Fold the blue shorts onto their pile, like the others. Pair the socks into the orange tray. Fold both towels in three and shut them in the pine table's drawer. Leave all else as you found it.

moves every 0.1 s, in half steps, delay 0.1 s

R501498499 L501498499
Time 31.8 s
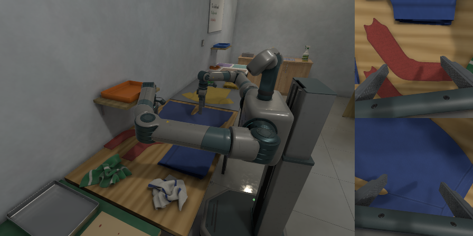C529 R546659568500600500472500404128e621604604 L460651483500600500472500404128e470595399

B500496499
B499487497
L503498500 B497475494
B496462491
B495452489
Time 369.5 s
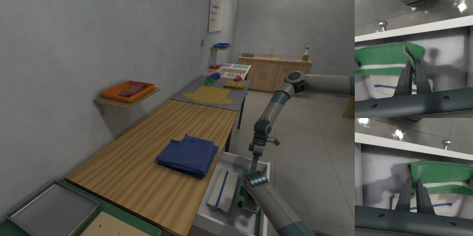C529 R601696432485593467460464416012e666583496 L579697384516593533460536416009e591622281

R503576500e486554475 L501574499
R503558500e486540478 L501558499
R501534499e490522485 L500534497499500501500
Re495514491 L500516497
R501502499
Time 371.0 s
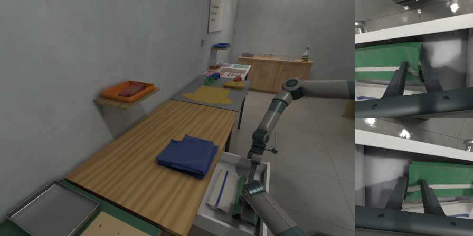C529 R603708435487596473459471414034e664589492 L577708381513596526458529414034e592625283

R520492538517500493500e500490503 L483492459483498507500
R526486547523500490500e501488504 L480484454478500511500
R522466537520500490500e500478506 L487466461480500510500
R517448522515500492500 L496446477485500508500
R511432506509500495500 L502432487488500505500e477464504
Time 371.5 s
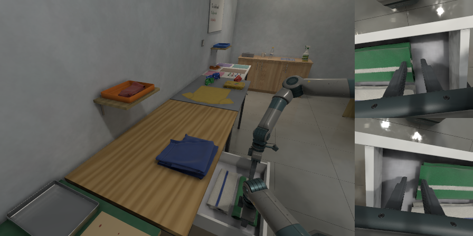C529 R606703442493599485457483411034e664584494 L574703374507599515458517411034e590621282

R510428499507500496500 L506428492491500502500
R510426496507500496500 L510428494491500502500
R512428495507500496500 L512428495494500502500
R513428494507500496500 L513428496494500502500
R515428492506500498500 L514428495494500502500
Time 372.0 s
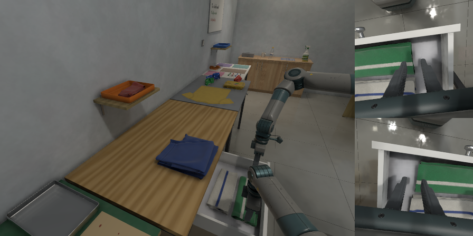C529 R608689442495599490457489411034e664573495 L575689373504599510457511410034e586614282

R516428491506500498500 L517428495494500502500
R518432490506500498500 L520432495494500502500
R515442490e495458497 L517440495e491486508
R513454491503500497500 L516454497496500501500e488478508
R509472492 L509472498
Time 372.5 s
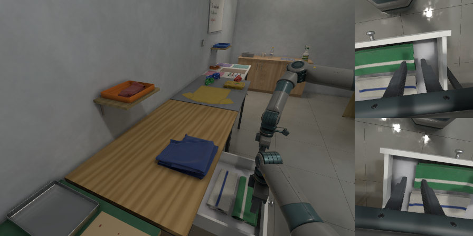C529 R611676440497600494457493410034e664564496 L579676372502600507457507410034e583610282

hold
L503494500
hold
hold
hold
hold
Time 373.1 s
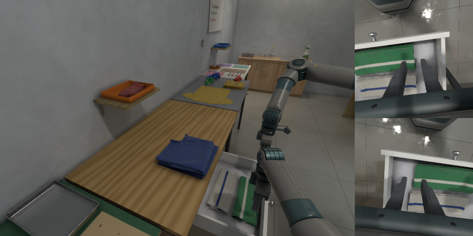C529 R611674439497600494457493410034e664562496 L579674372502600506457506410034e582608283

R501498499
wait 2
R505494503 L514498504502500506500
R511490509501500501505 L526500509505500514505
R520482517 L545504514507500526500
R528478523501500504504 L558506520508500536507
R532476527502500506500 L568510525510500542500
R534476529502500506505 L572512530513500545500
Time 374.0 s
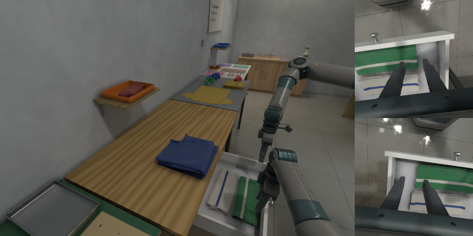C529 R615671442496600495457493410044e669560499 L586675374487599510456503410043e584612284

R532474530 L575516530515500543500
R532472530501500504505 L576520531516498542505
R535472530501500504500 L576524531517498541500
R536472532502498506505 L579528534519500539500e546580555
R536472532 L579534534519500539500e552580558
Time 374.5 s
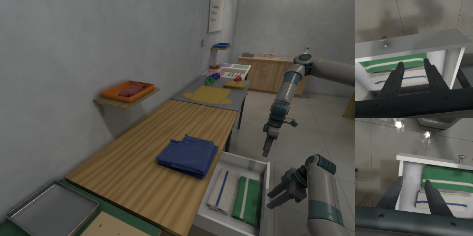C529 R621666448492600496457493410059e679557505 L601680380458589520457500410048e592627293

R535472530503500503506 L577542536518500538503e558580559
R534474529503500503500 L574548535518500535500e565578558
R532474530503500503507 L570554534518500535500e568574552
R532476527503500503500e553498523 L558562532518500535500e568568544
R531476526502500506506 L541570531518502538500e564560536
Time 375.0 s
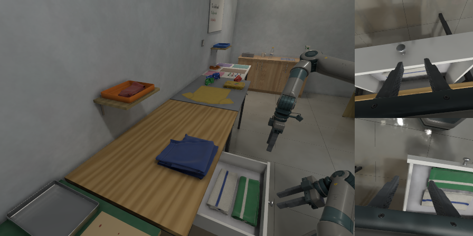C529 R628661455489599497458493410072e690554510 L617690388437572530457500410051e605644305

R527480519 L505570533516502536500e545540527
R522484515503500503500 L475566535514502531500e529522520
R516490509 L456552531511500522500e512508513
R510494505501500501500 L456540526508500515500e502502509
L471522512
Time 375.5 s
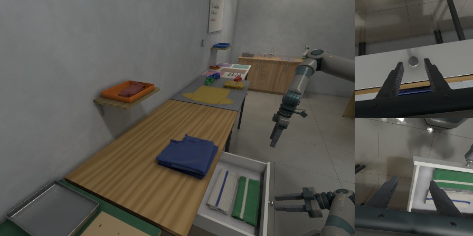C529 R633658459487599499458493410078e697553513 L615703395423552536457500410051e612649309

R503498500501500501503 L487510506
R501498499
hold
hold
hold
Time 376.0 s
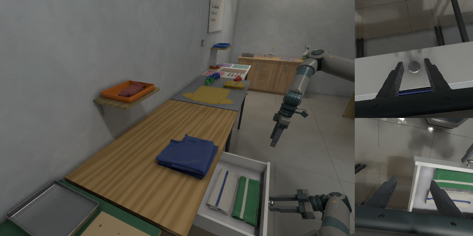C529 R633658459486599499458493410081e698553513 L613705396422550537457500410051e612649310

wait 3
R502496496
hold
hold
R500498497 L500498497
hold
hold
R500498497 L501498499500500500460
L501498499500500500460
L501498499500500500464
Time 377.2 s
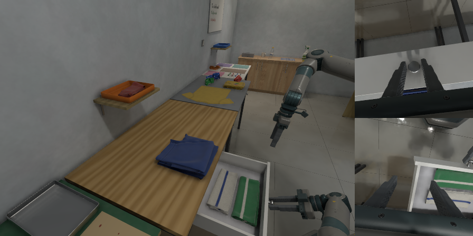C529 R633658459486599499458493410081e697553513 L612705396422550537457500410029e612649309

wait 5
L488498505
L475498511
L453498523e477480507
L436498530e471474510
L426498534e468470512
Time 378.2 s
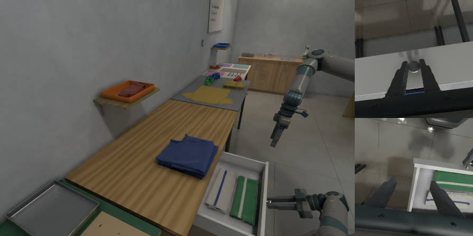C529 R634657459486599499458493410081e697553513 L608705398422551537457500410029e609647310

L423498537501502501500e470472511
L423498537e471472512
L423498537e472474514
L423498537e474474515
L423498537e476474516
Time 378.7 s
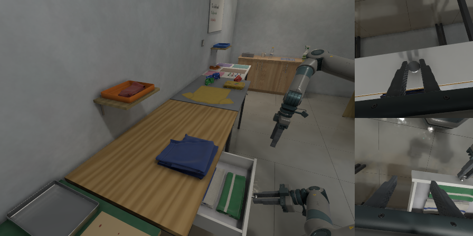C529 R633658459486599499458493410081e697553513 L593705406422550537457500410029e604642313

L424498535e478474517
L424498535e479476519
L424498535e480476520
L424498535e482478522
L426498534e486478523
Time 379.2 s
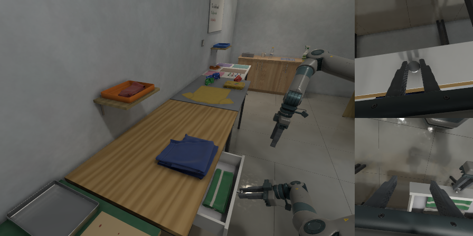C529 R633658459486599499458493410081e697553513 L575705414422550537457500410029e599637317

L426498534e487480525
L426498534e489480526
L424498535e488480529
L424498535503500500500e491482532
L429498534e494482532
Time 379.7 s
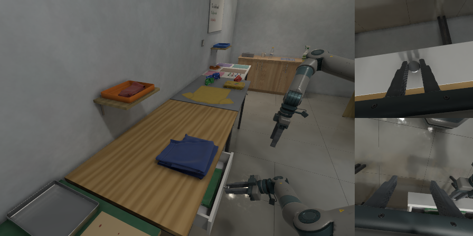C529 R633658459486599499458493410081e697553513 L559705422422550537457500410029e597632323

L437498529
L452498521
L471498512
hold
hold
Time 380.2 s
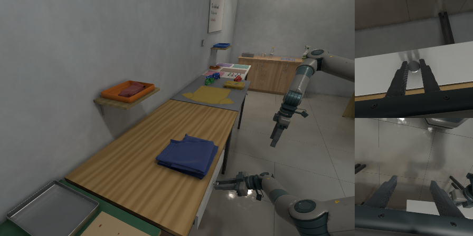C529 R633658459486599499458493410081e697553513 L550705426422550538457500410029e597630327

hold
hold
L496498501
L493498504
L488498505
L488498505
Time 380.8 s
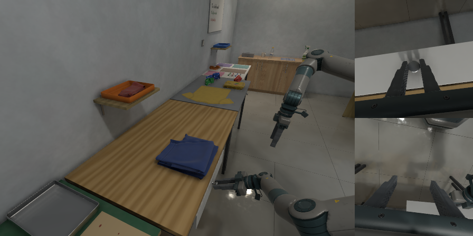C529 R633658459486599499458493410081e697553513 L549705427422550538457500410029e597630327

L488500505
L490500504
L490500504
L488500505
L488500505
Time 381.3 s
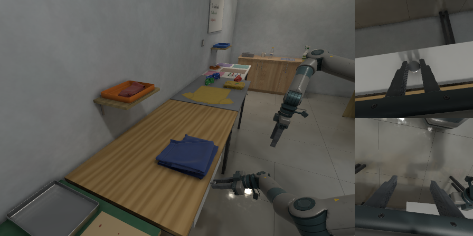C529 R633658459486599499458493410081e697553513 L547705428422550538457500410029e597630328

L488500505
L491500505
L491500505
L490500506
L490500506
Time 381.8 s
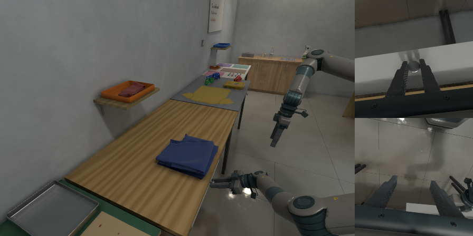C529 R633658459486599499458493410081e697553513 L545705429422550538457500410029e597630329

L493500504
hold
hold
L501498499500500500500
hold
hold
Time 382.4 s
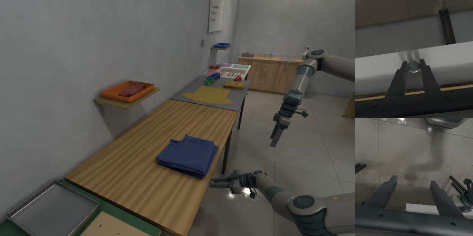C529 R633658459486599499458493410081e697553513 L544705429422550538457500410029e597630330

hold
L501498499
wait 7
L501498499500500500532
hold
L500498497
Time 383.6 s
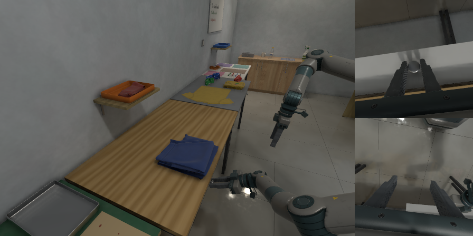C529 R633658459486599499458493410081e697553513 L544705429422550538456500410060e597630330

hold
hold
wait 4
L510494494501500499500
L522490489501500499506
L542482478500500497500
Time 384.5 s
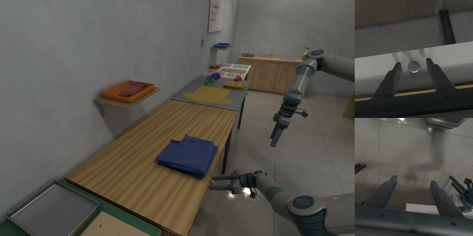C529 R633658459486599499458493410081e697553513 L546705428422550538457500410067e597630328

L558474469499500496503e488496465
L570466462498500494500e484492461
L573462459496500493500e484490461
L573458456496500493500e484490461
L571456456496500490505e485488462
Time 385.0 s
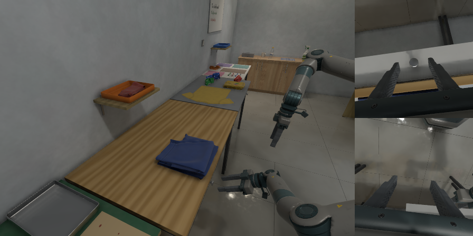C529 R633658459486599499458493410081e697553513 L561698421425555537456501410075e594629320

L569454454495500488500e485486465
L566452454495498488500e485484468
L565450453494498487500e485482471
L561448451494500487504e485480471
L558446451492500485500e482476471
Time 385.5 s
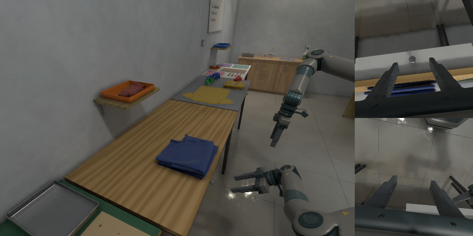C529 R633658459486599499458493410081e697553513 L574688411430563534457501410079e590625312

L555444448492500485500e482476473
L553442448491500484500e482474473
L551442449491500481500e482472476
L542448454491498484500e483472481
L533458465494498487500
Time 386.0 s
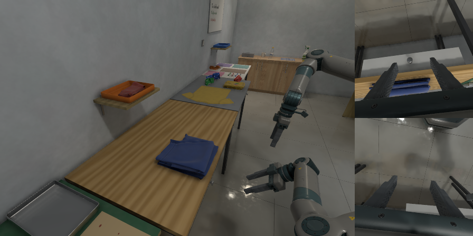C529 R633658459486599499458493410081e697553513 L583677402437571531457501410079e586620306

L521472476
hold
L503494495499500499500
hold
hold
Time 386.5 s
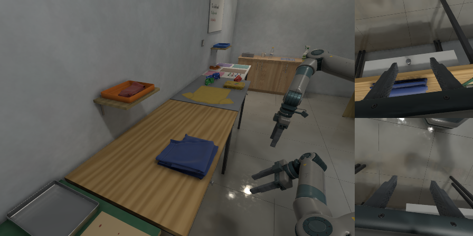C529 R633658459486599499458493410081e697553513 L586674399440574529457501410079e585618305

hold
hold
hold
hold
hold
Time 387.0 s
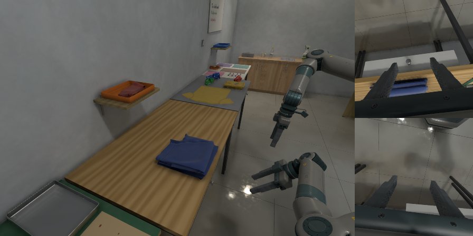C529 R633658459486599499458493410081e697553513 L586674399440574529457501410079e585618305

hold
hold
hold
hold
hold
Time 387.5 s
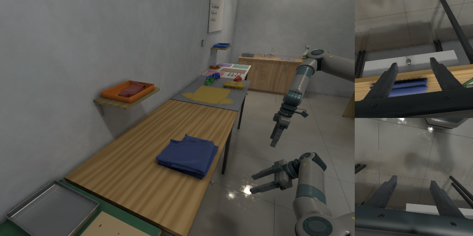C529 R633658459486599499458493410081e697553513 L586674399440574529457501410079e585618305

done
